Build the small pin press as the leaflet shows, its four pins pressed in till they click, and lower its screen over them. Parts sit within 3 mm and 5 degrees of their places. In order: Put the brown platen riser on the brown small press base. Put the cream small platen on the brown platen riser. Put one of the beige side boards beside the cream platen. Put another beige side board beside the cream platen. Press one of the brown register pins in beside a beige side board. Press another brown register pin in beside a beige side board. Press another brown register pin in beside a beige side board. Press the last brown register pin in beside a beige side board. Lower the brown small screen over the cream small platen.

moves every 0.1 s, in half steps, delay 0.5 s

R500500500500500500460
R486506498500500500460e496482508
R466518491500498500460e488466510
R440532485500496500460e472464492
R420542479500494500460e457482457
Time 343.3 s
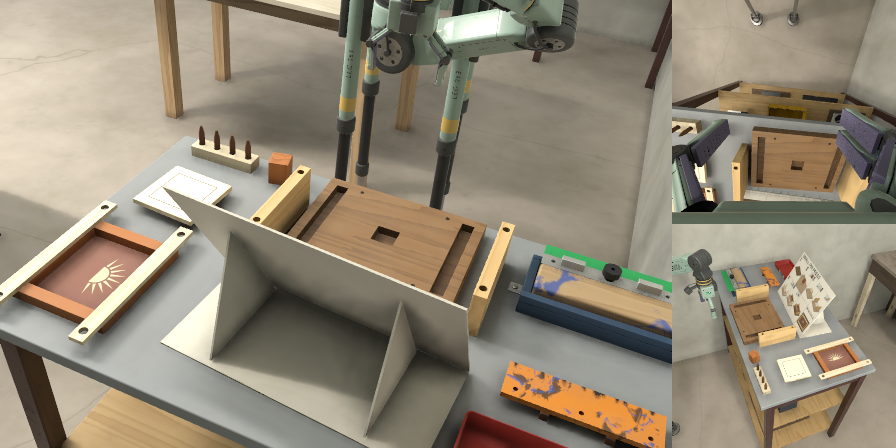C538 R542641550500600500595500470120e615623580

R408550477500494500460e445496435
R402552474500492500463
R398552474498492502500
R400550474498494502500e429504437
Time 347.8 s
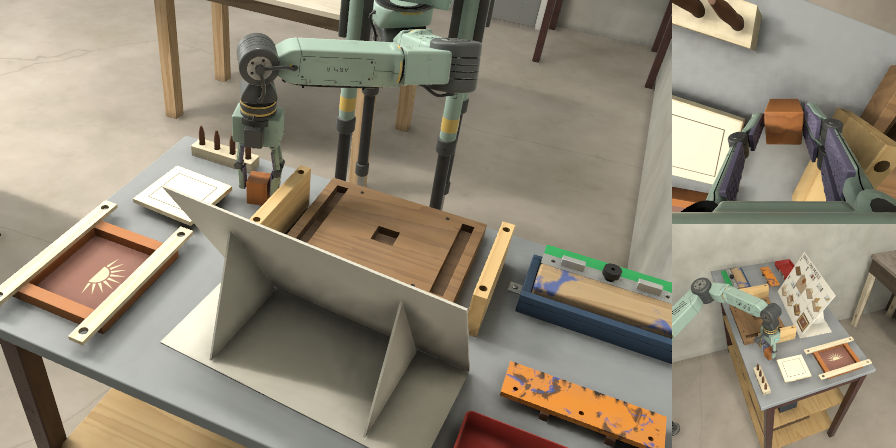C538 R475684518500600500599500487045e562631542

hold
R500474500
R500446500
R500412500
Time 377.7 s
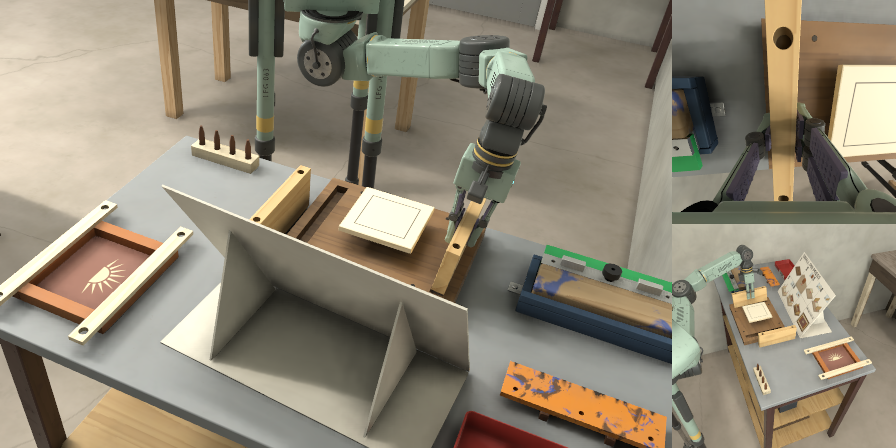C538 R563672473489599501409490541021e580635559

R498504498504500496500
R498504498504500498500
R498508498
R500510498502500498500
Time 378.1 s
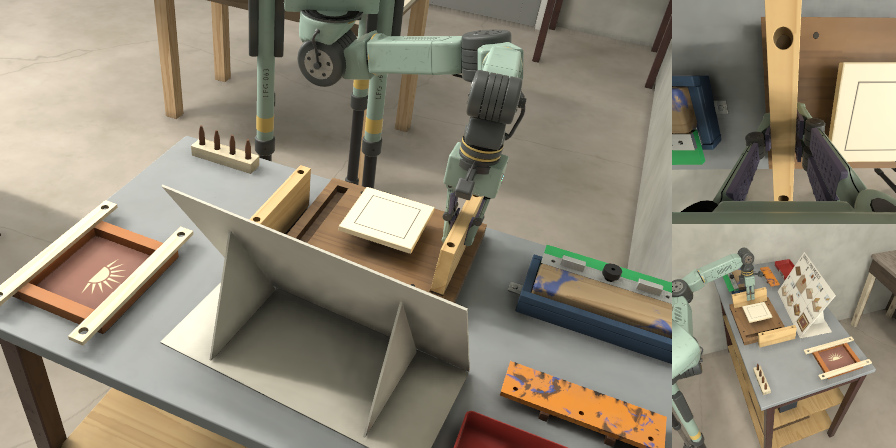C538 R562673474498600496409500541021e581634562

R500510498
R500510500
R500508500
hold
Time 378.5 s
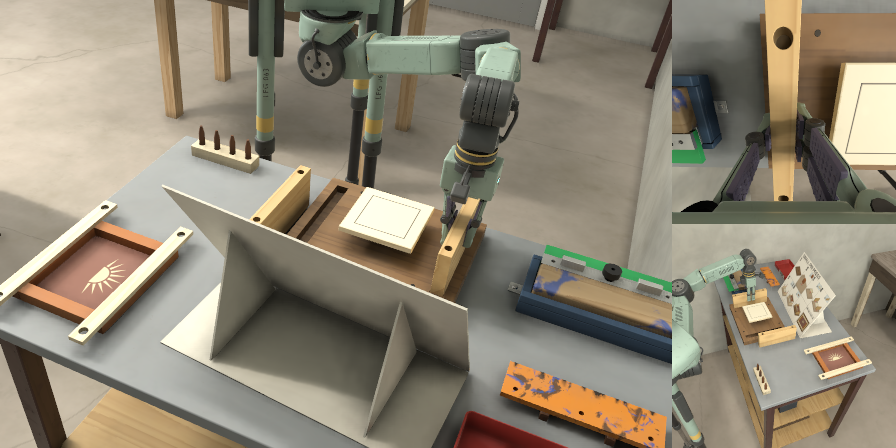C538 R562674473501600499409501541021e580633560

hold
R500502500500500500516
hold
hold
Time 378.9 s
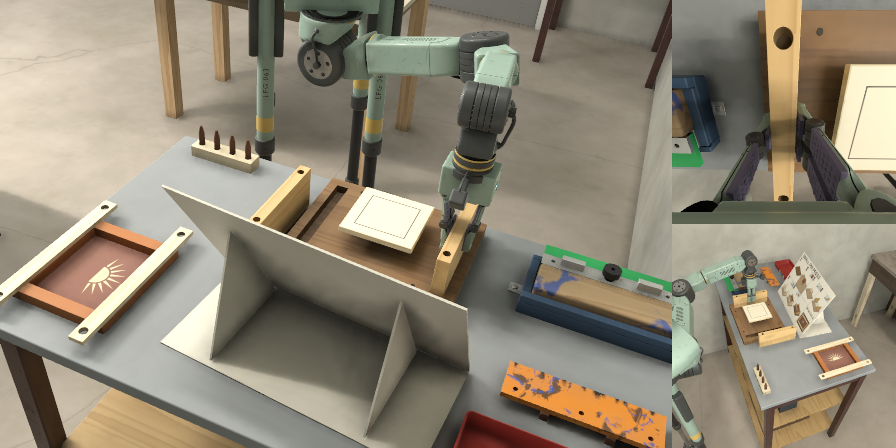C538 R561676473501600500409502541021e580634560

hold
hold
hold
R500492500
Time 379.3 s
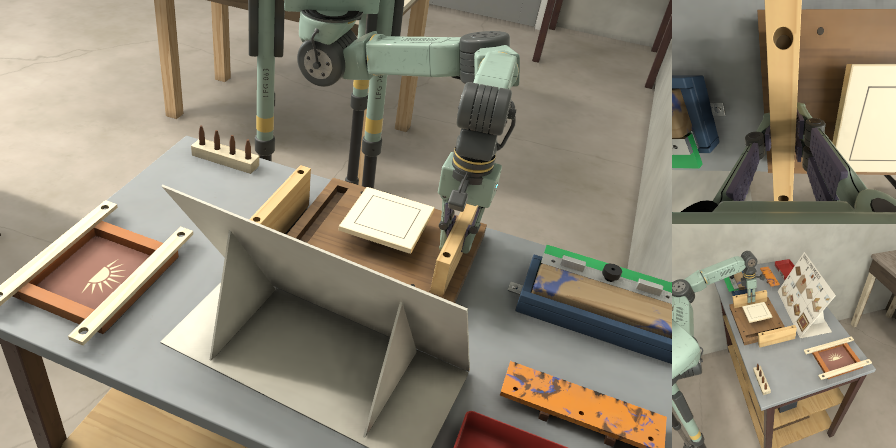C538 R561677473501600499409501541023e580634560

R500470500
R494446502
R478424506
R456426511500500500503
R426458519
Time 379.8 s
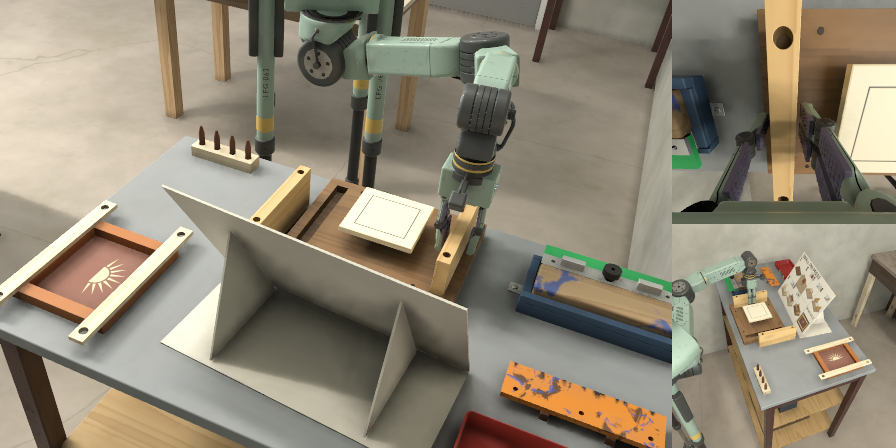C538 R561677473501600499409501541037e580634560

R400490528
R390508530502502502500
R385506532
R387504532
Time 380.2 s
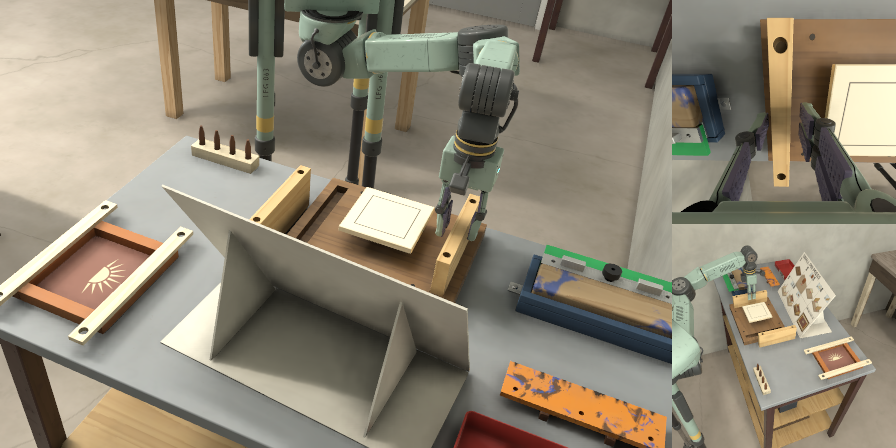C538 R560667474501600499409501541037e578630559

R390502530
R386502530
R386502530
R385504532500502502500
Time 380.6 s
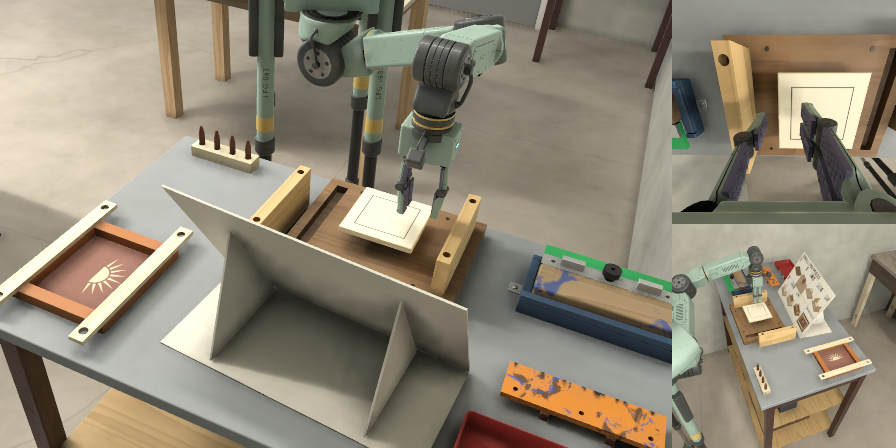C538 R541662479501600499409502541040e576626559

R392502530
R402502528
R416502523502500502500
R434502519
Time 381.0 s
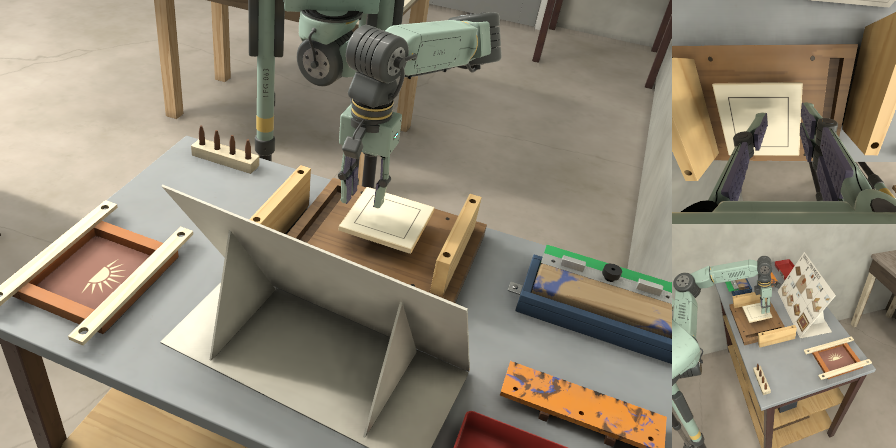C538 R519663485501600499409501542040e572623555

R456502511
R478500506
R492500502
hold
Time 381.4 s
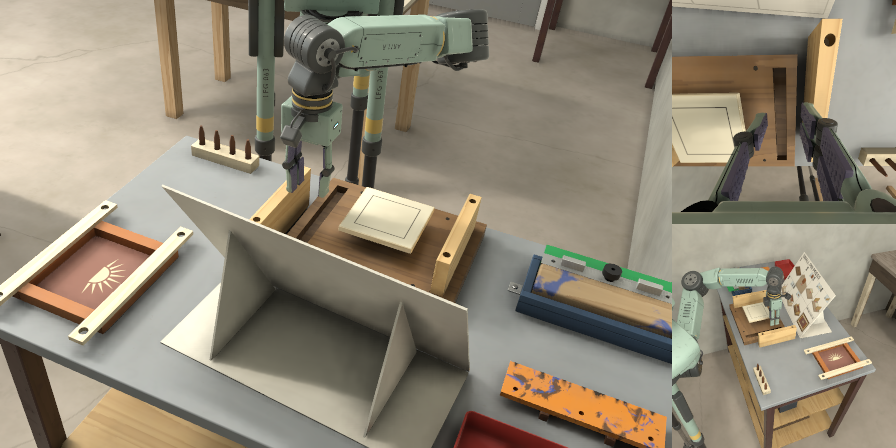C538 R496663491501600499409501542040e564620548

hold
R502520498
R502542498
R502558498
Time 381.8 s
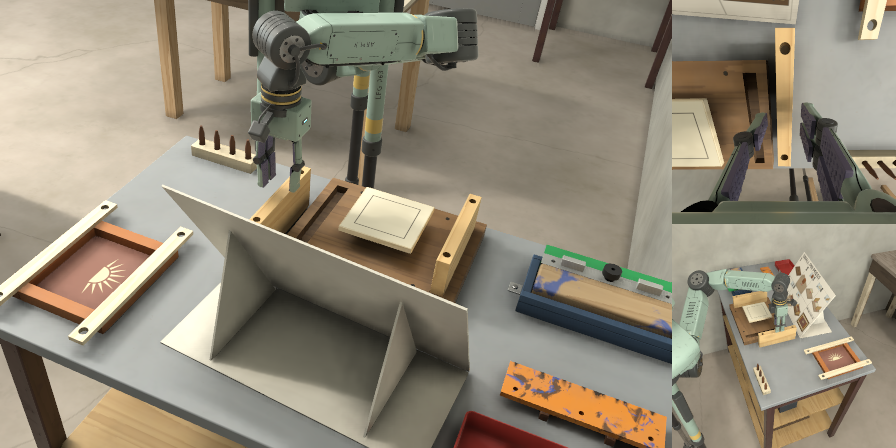C538 R486664494501600500409501542040e559618545

R500562500
R500554500
R500542500
R500522500
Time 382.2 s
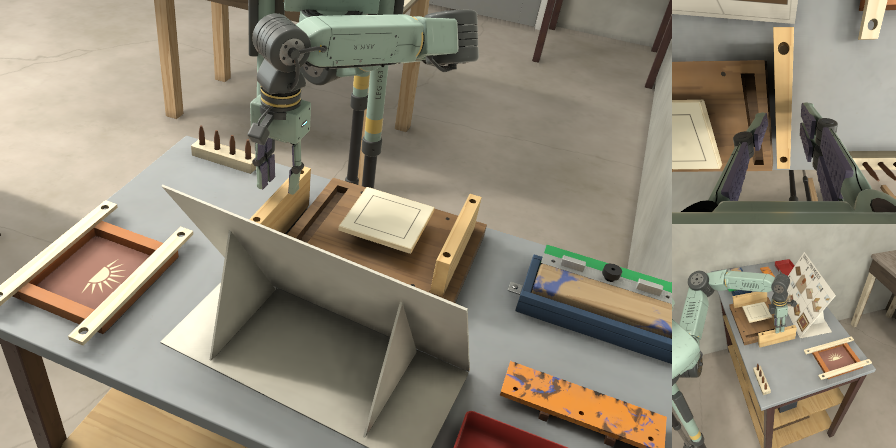C538 R486666494500600500409500542040e559619544

hold
hold
R500500500500500500460
hold
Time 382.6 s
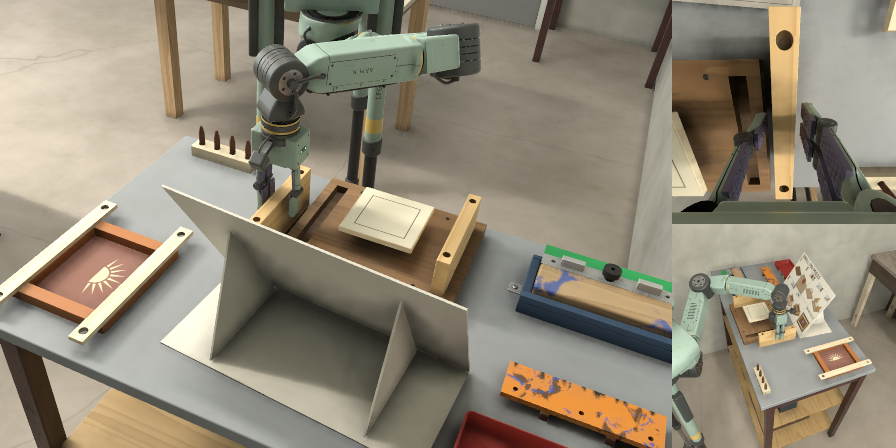C538 R486678494500600500409500542041e561624543

hold
hold
hold
hold
hold
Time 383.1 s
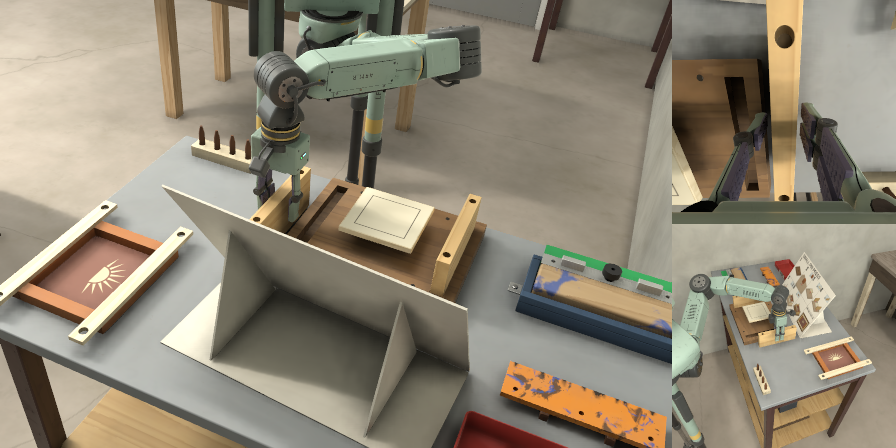C538 R486680494500600500409500542040e561625543

hold
hold
hold
R502474500
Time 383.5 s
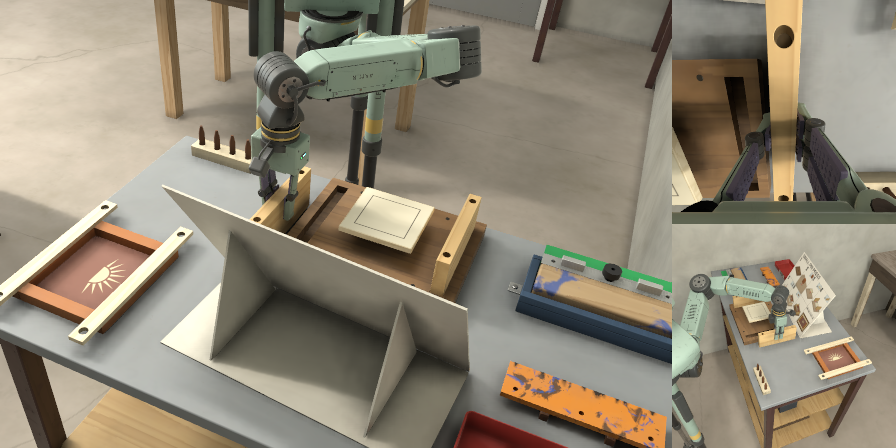C538 R486680494500600500409500542022e561625543

R508450502500500502500
R534436509500500508500
R566444515502498514500
R584464517502498518500
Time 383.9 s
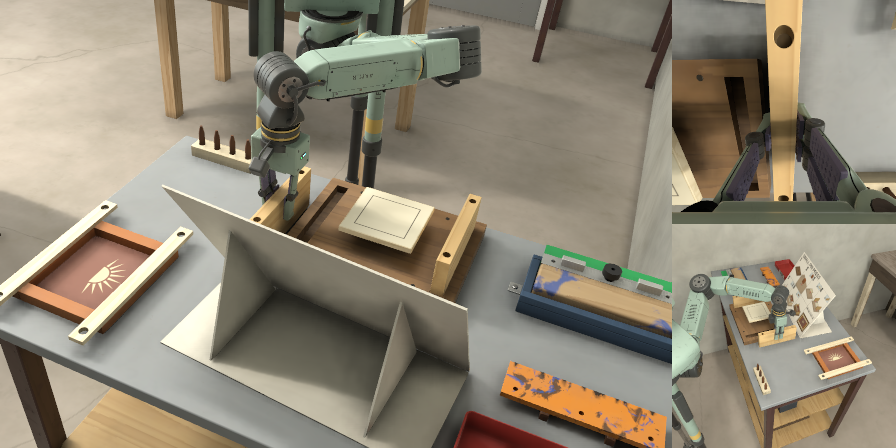C538 R486680494500600500409500542021e561625543

R586488519504498516500
R562512515504498512500
R538522509
R516516504500500502500
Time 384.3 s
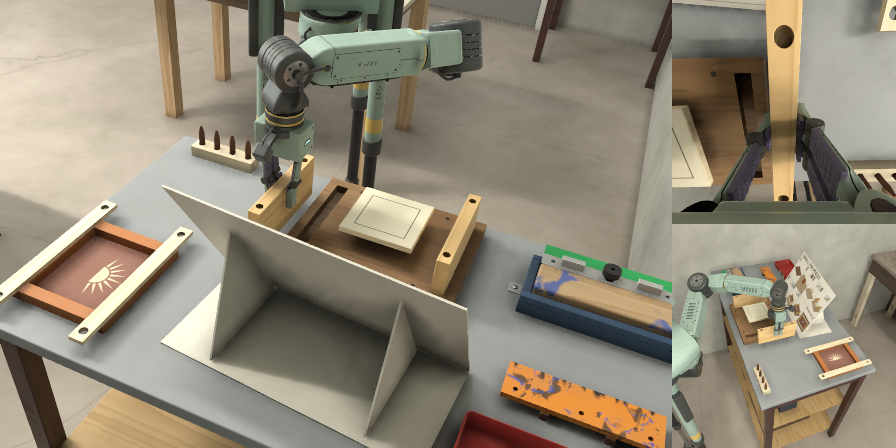C538 R488672494498600500410498543021e563623546

hold
R500500500
hold
hold
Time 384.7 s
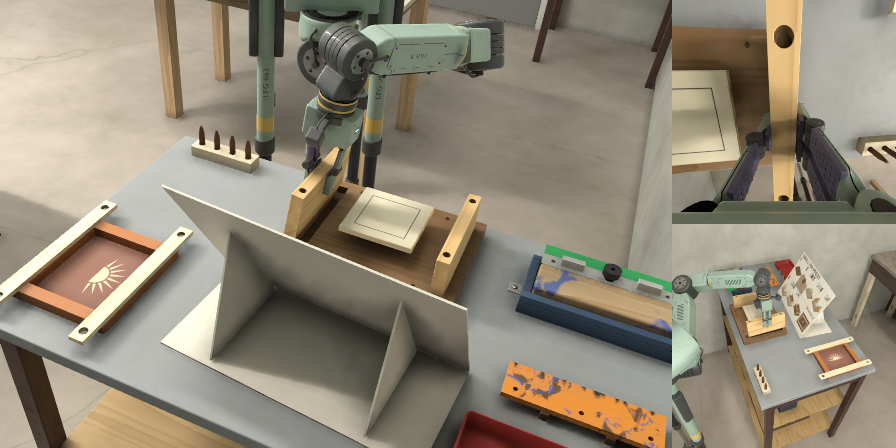C538 R504668498487599501410487541021e576628558

R500502500
R500506500
R500508500
R502506500
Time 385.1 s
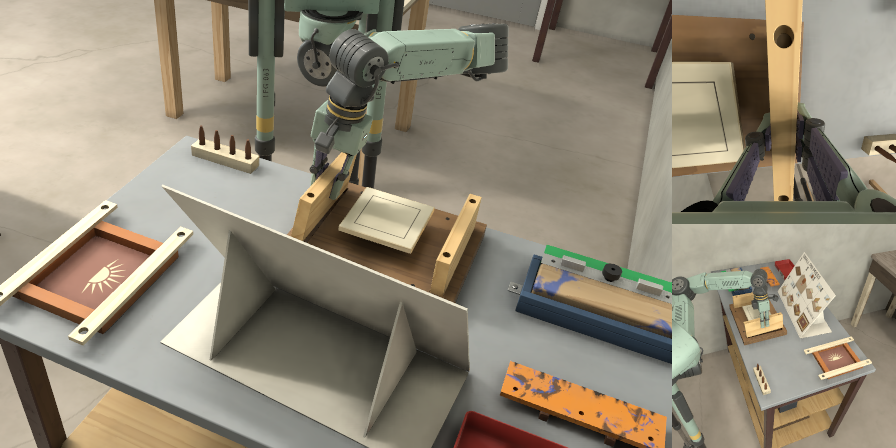C538 R506670498486599501410486541021e578630559

R502504498
R502502498500498498500
R500500500498498496500
R498500502496500492500e496496496
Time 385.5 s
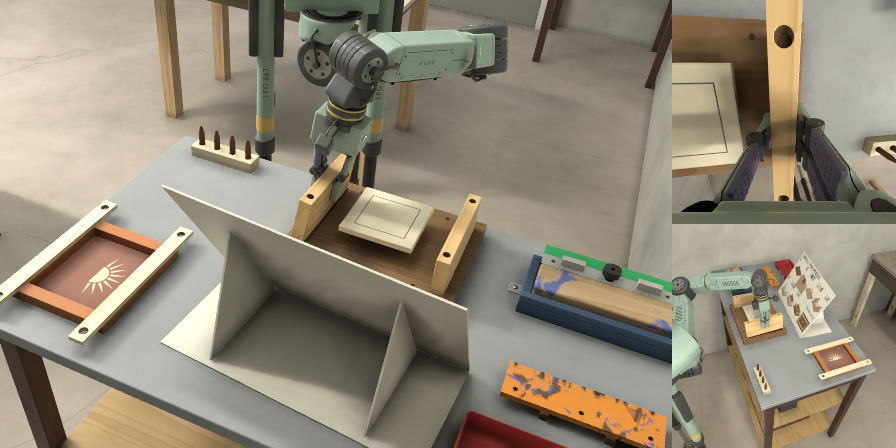C538 R506671498486599501410486541021e578630559

R498502504494500490500
R496504504494500486500
R496506506496500486500
R496504504496500488500
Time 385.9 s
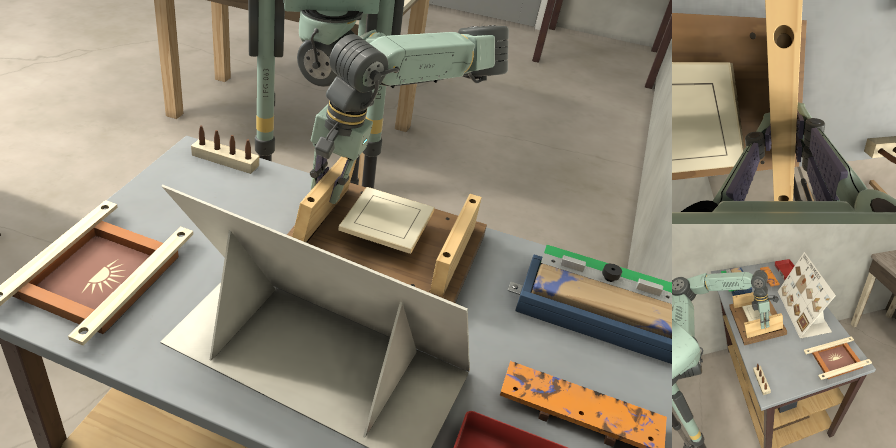C538 R507672498486599501410487540021e578630559

R498504504498502492500
R498502500502500494500
R498504498504500496500
R498506498504500496500
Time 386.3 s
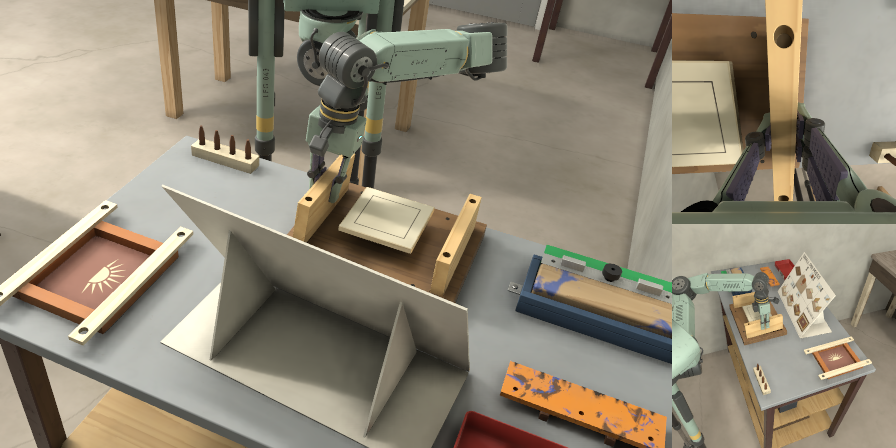C538 R506673499493600498409494540021e577628559

R500508498
R500510498502500500500
R500512498
R500512498
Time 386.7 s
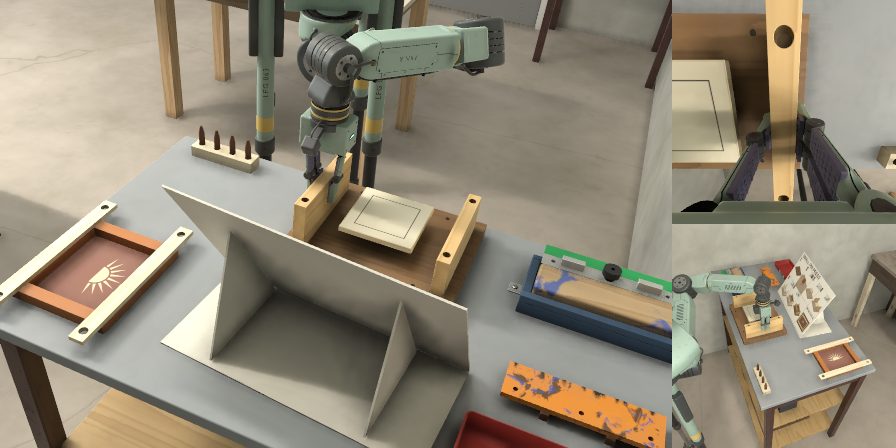C538 R505674499499600497409500541021e575626557

R500508500
hold
hold
R500500500
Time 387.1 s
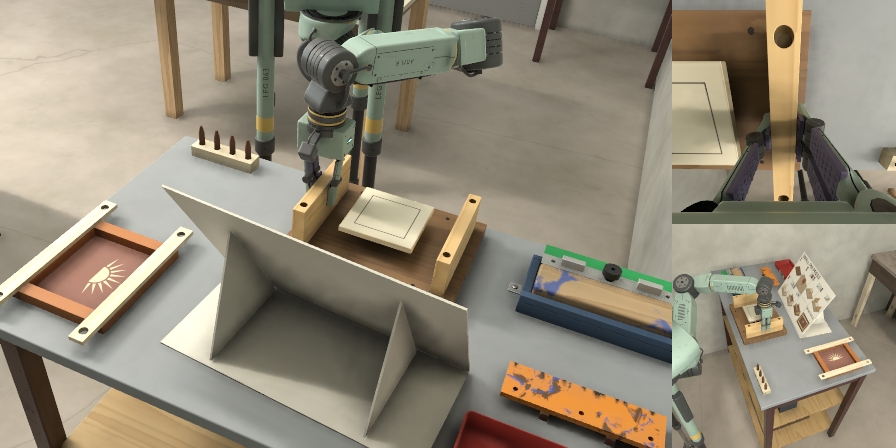C538 R505675499500600499409501541021e574626556

hold
hold
hold
R500500500500500500517
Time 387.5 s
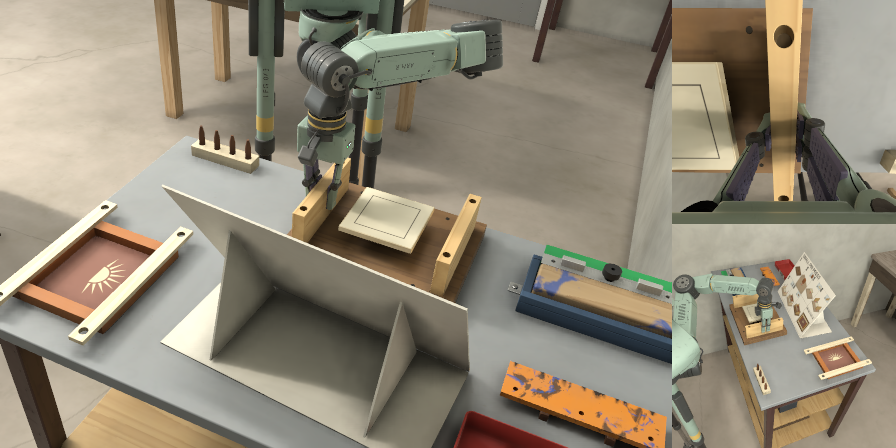C538 R505677499500600500409500541021e574627556

hold
hold
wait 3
R500498500
R500480500
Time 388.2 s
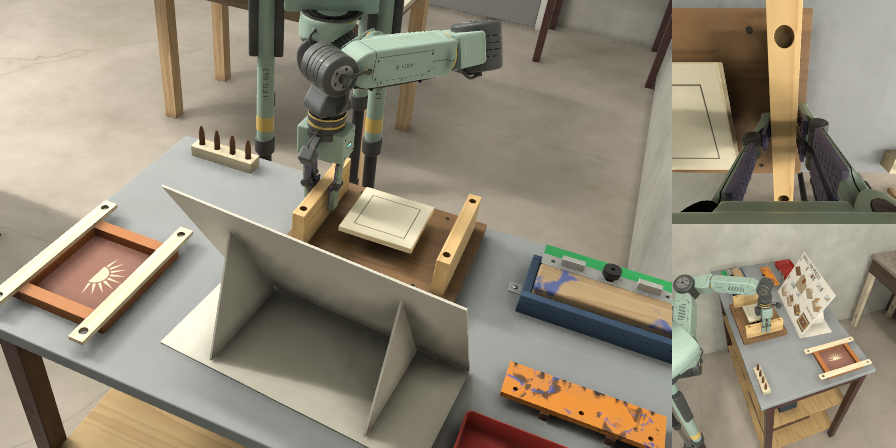C538 R505677499500600500409501541031e574627556

R498458502500502500500
R494432508500508500500
R486422518500518500488
R471446536500534500500
R457480551500550500500
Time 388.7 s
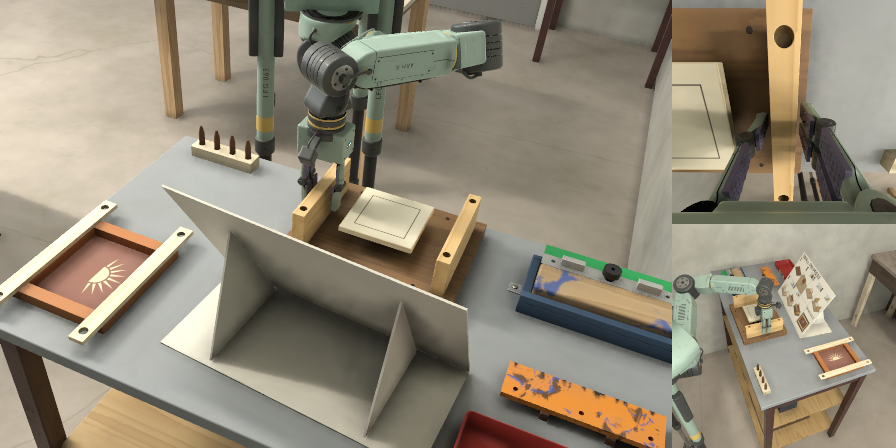C538 R505676499500600500409500541038e574627556

R449502561502558500500
R451510561502560500500
R451512559502560500500
R449514559500560500500
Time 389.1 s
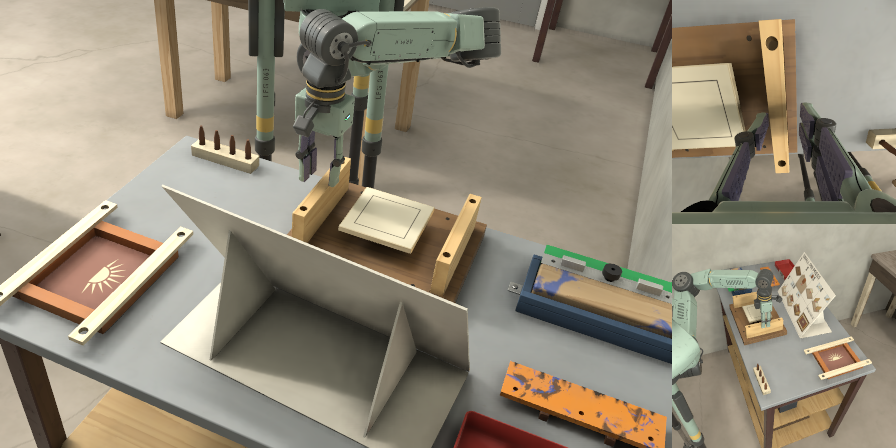C538 R503663501500600499413501548037e572622556

R449514561500562500500
R449514561502560500500
R451512561502560500500
R451512561502560500500
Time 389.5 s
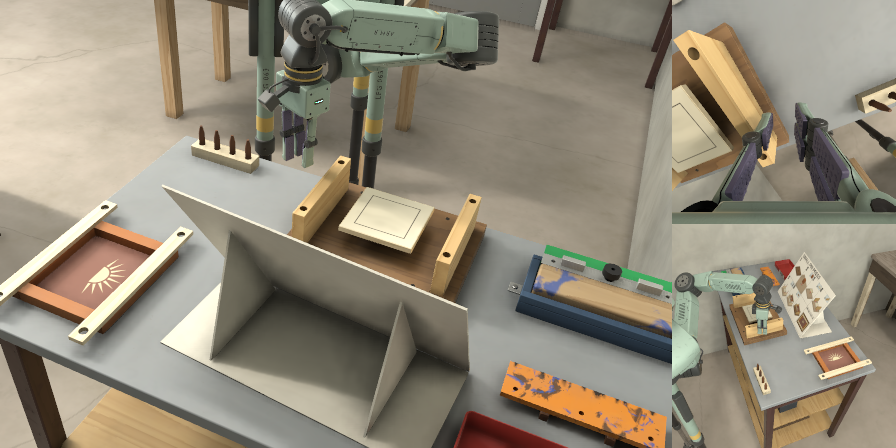C538 R493663513500600499439501579026e571623554

R451512561502560500500
R453512557502556500500
R457512551502552500500
R463510543502544502500
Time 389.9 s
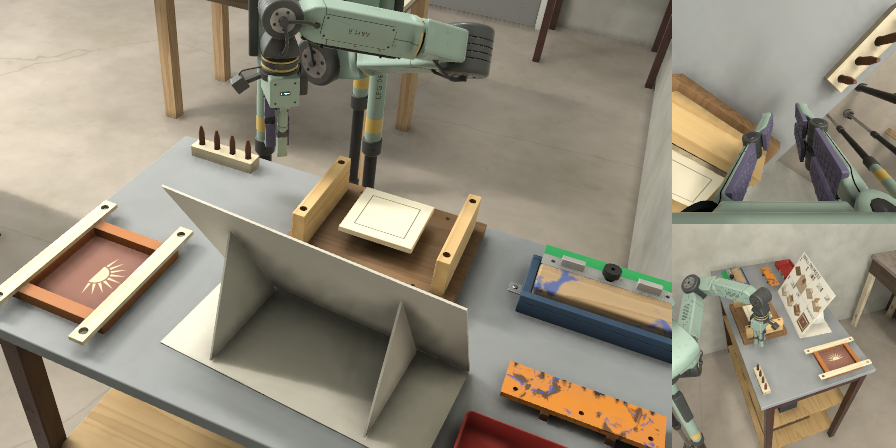C538 R483666526501600499477501597026e568626548

R471508534502534502500
R480504524502524500500
R490502514500512500500
hold
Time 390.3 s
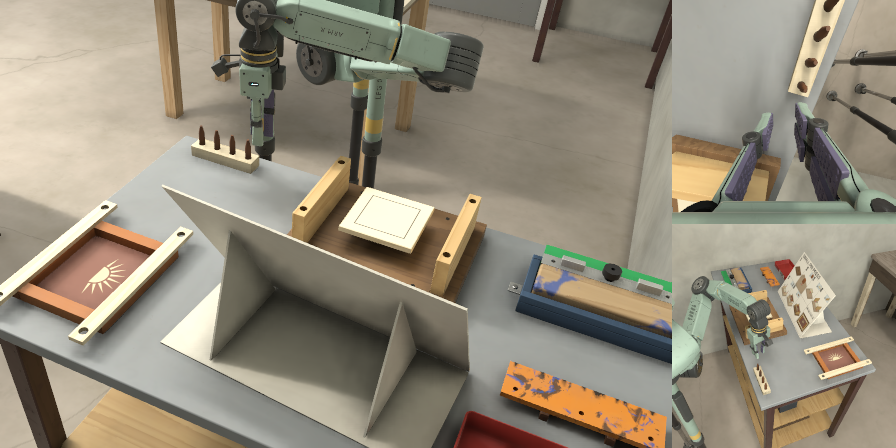C538 R473668538501600499518501598026e561629541

hold
hold
R500516498
R500532498
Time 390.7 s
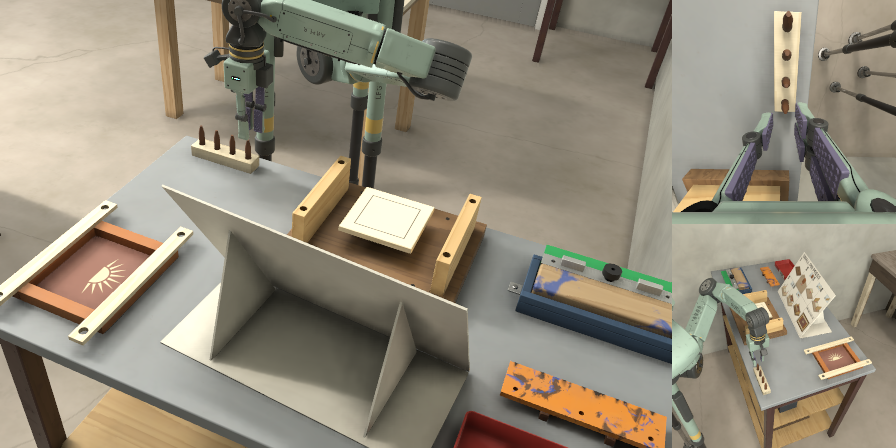C538 R467669544500600500540500591026e555630535

R500544498
R500546500
R500542500
R500532500
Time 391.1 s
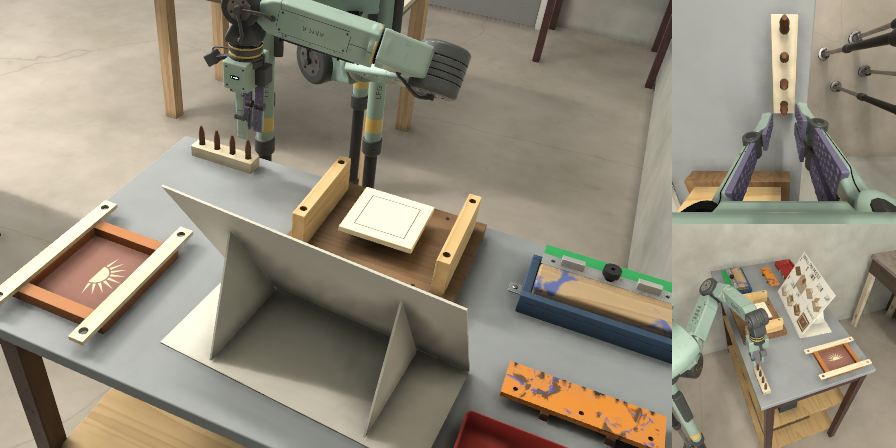C538 R467670544500600500541500591026e554630535

R500516500
hold
R500500500
R500500500500502500473
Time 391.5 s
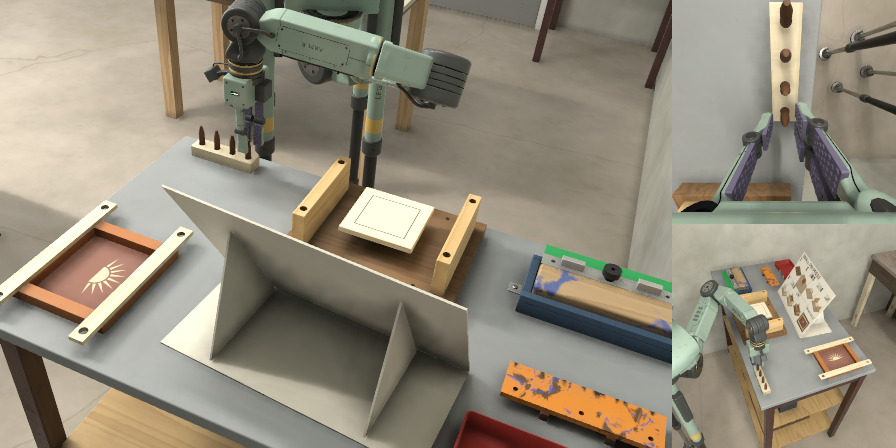C538 R467679544500600500540500592026e555634534

hold
hold
hold
hold
hold
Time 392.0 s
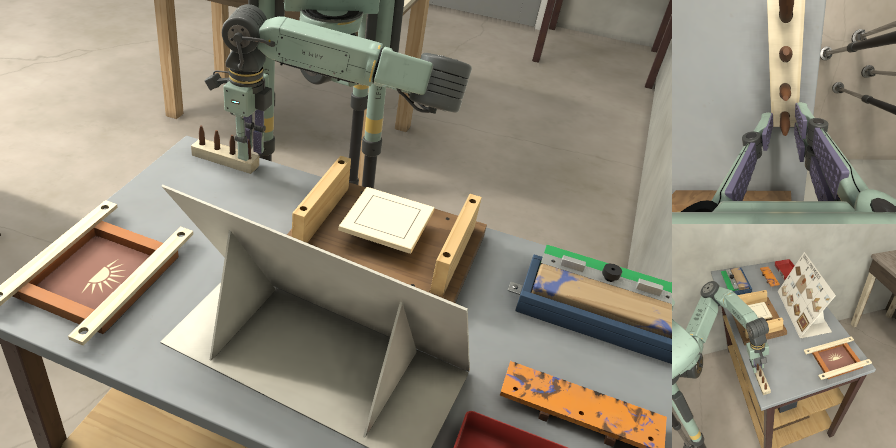C538 R467682544500600500540500591026e555636534

hold
hold
hold
hold
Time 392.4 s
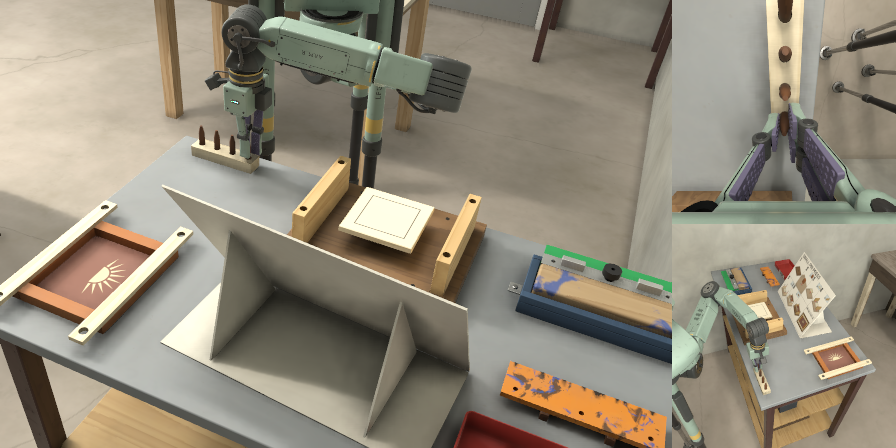C538 R467682544500600500541500591010e555636534

hold
hold
R500476500
R502450498
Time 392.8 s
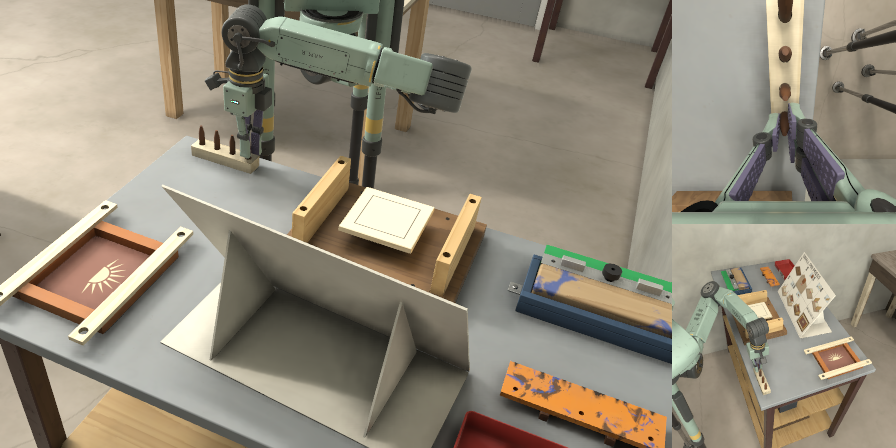C538 R467682544500600500541500591009e555636534

R516430482e514464522
R535428463e533458541
R557440441e547476547
R569458429e555482555
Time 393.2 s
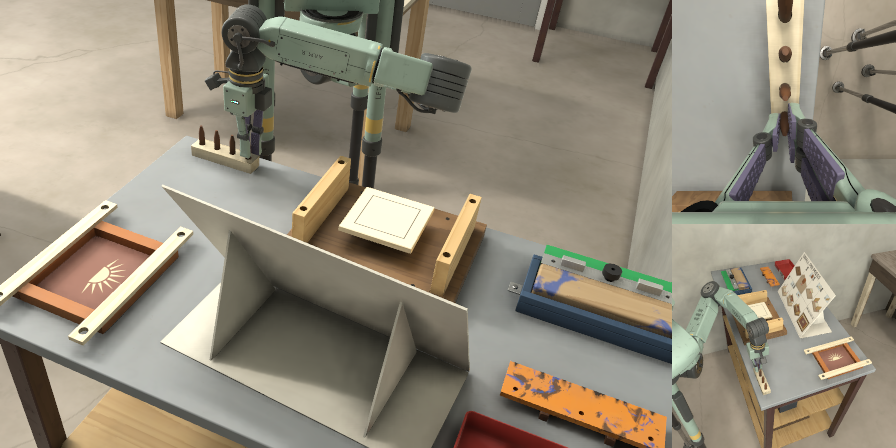C538 R467681544500600500541500591009e555636534

R577470421e551492551
R579472419e543486551
R579470417e535484547
R577472419e525490534
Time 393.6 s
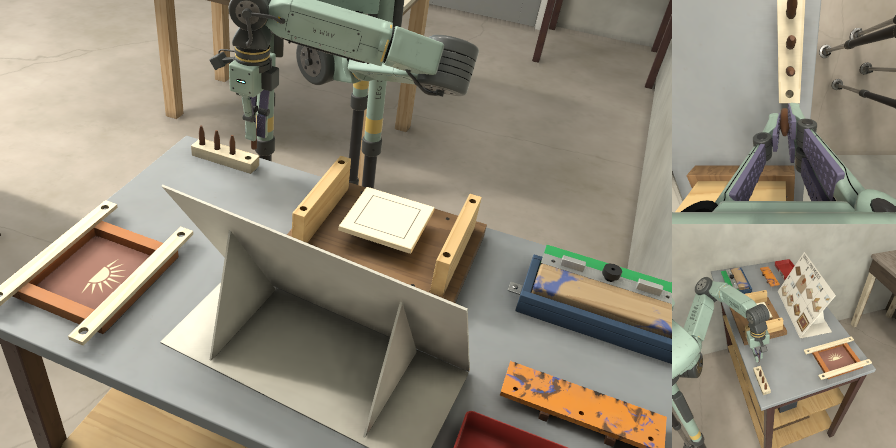C538 R472667539500600500541500591009e558629538

R579476417e519486532
R581480415e514482528
R581486415e510490518
R579494417e506506504
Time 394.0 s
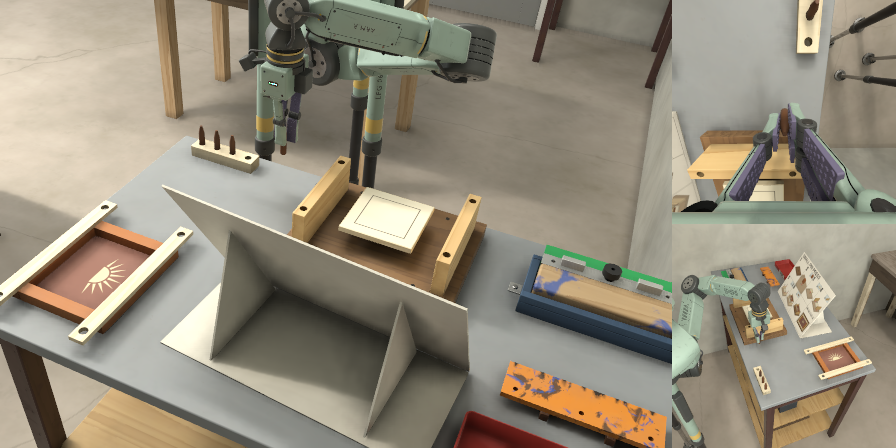C538 R488661523500600500541500591009e569627549

R579500415
R581500415
R579500417e492494494
R581500413e486480496
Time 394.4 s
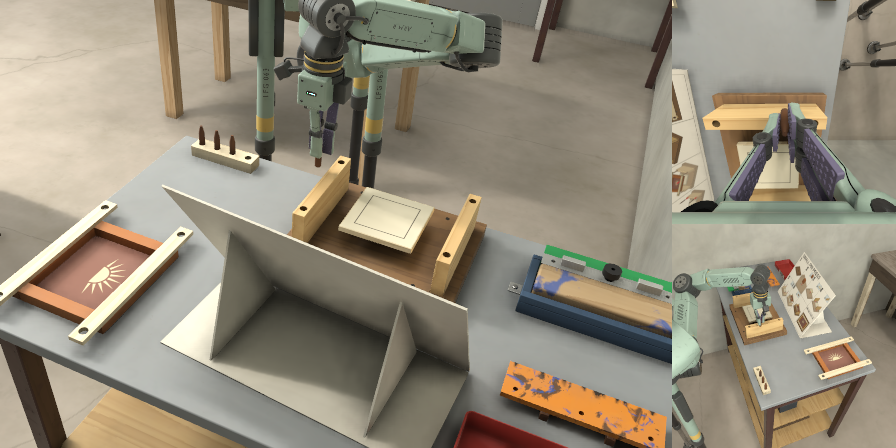C538 R504656506500600501541500591009e573624556

R579498413
R579500415
R579500415
R577500417
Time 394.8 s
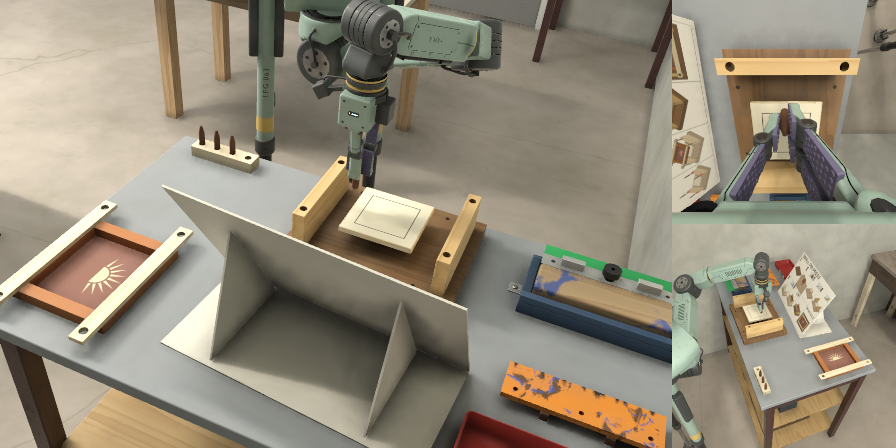C538 R520655489500600501541500591009e573626555

R571500421
R563502431
R543510453
R524518472
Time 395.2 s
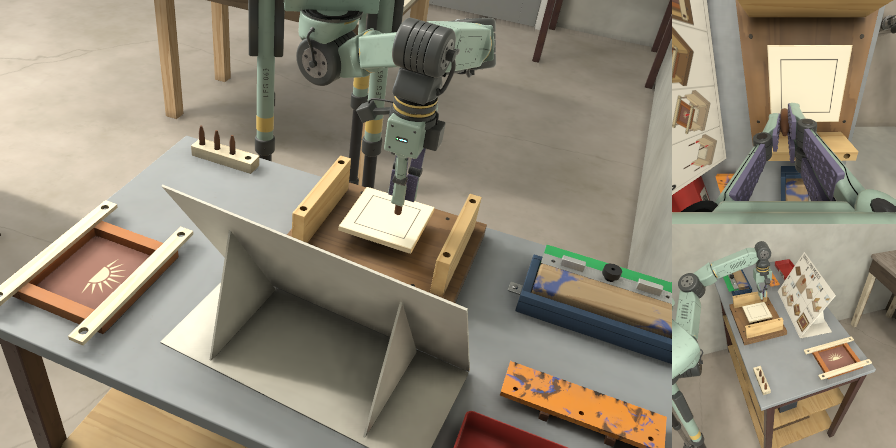C538 R537655472499600501541499591009e570624551

R510516486
hold
R500502498
hold
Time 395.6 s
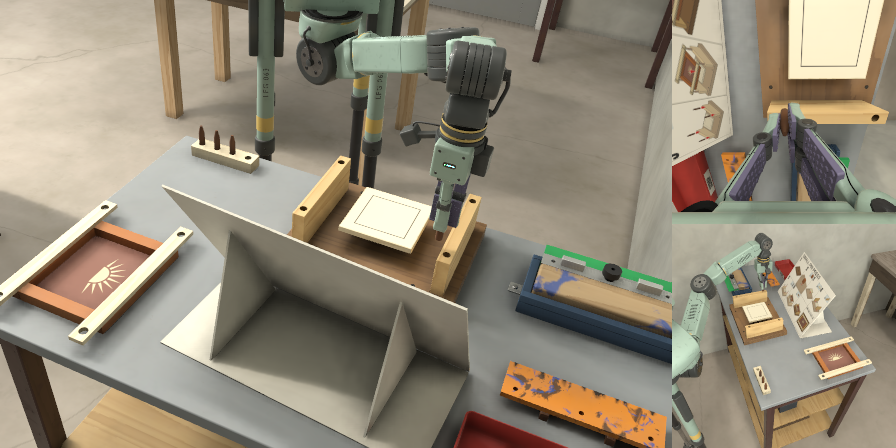C538 R551655457499600501541499591009e561625542

hold
hold
R498502500
R498506502
R500508502498498500500
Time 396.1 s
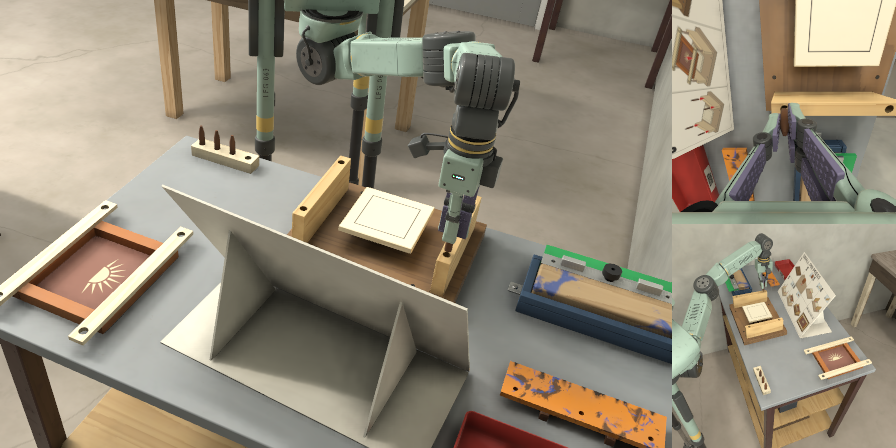C538 R554657455500600500541500591009e559626540

R500510500
R500510500500500500500
R498510500
R500512500
R500512500
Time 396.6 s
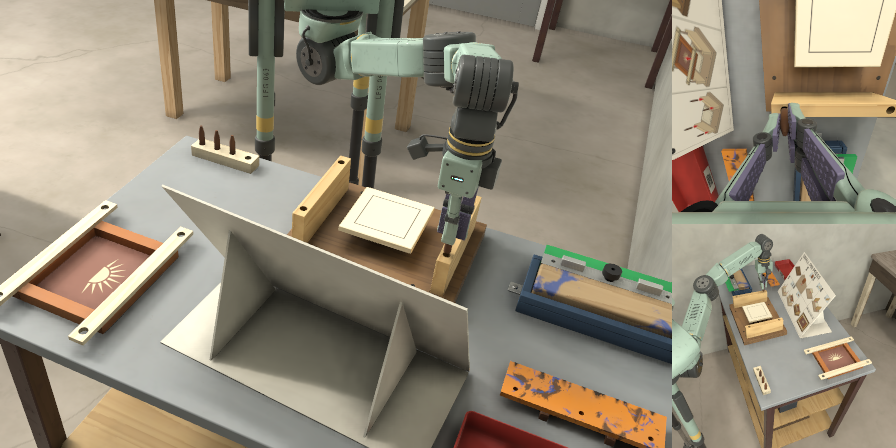C538 R553658455500600500541500591009e559627540

R500512500
R500512500
R500516500
R502518500
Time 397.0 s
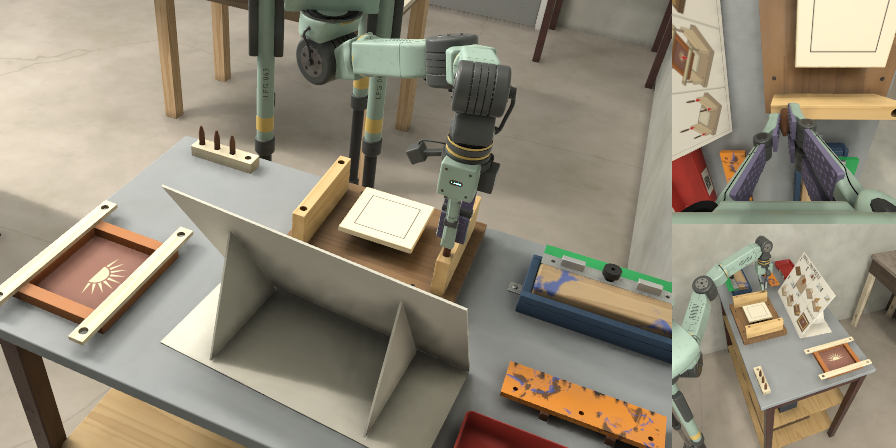C538 R553660455501600500541500591009e560628541

R502516500
R500518500
R500518500
hold
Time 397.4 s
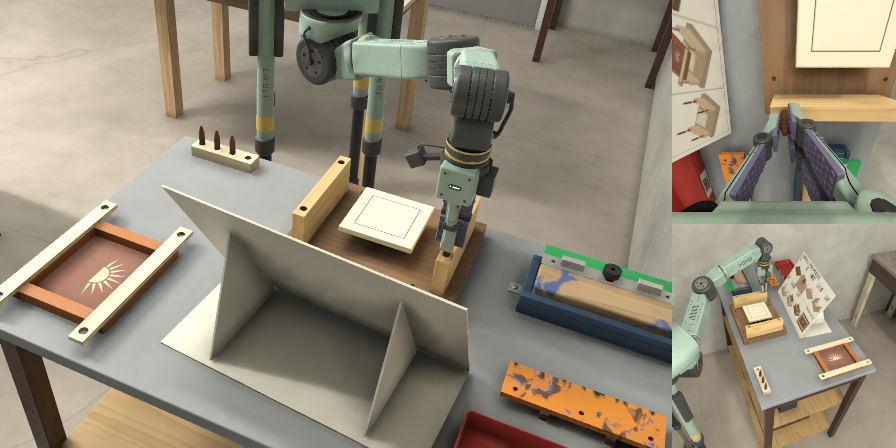C538 R553662455501600499541500591009e561629541

hold
hold
hold
R500514500
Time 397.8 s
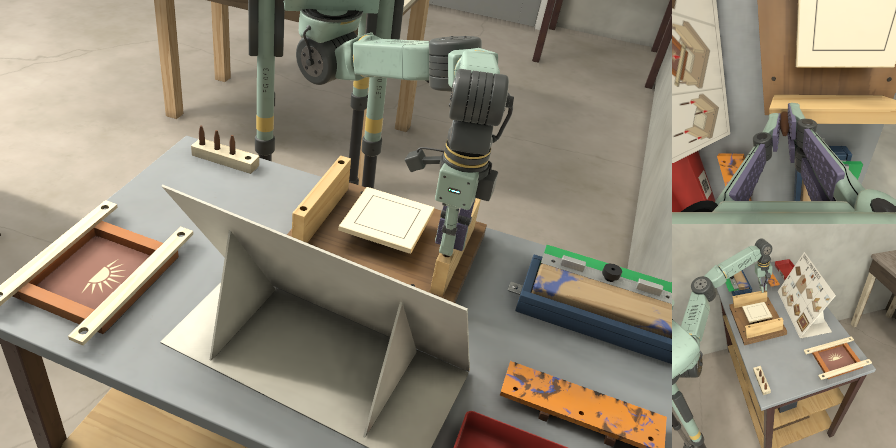C538 R553664455501600499541501591009e562630541

R500516500
R500520498
R500520498
R500522498
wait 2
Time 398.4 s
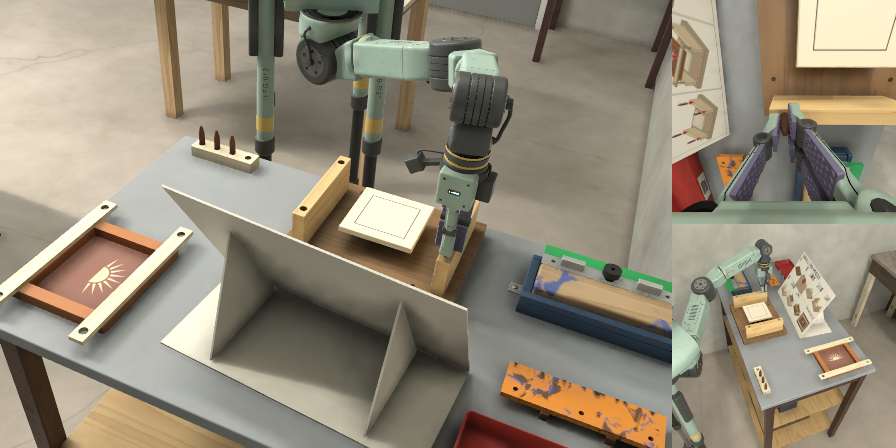C538 R553664455501600499541501591009e563630541

R500512500
R500506500502500500515
R500504500
R500502500
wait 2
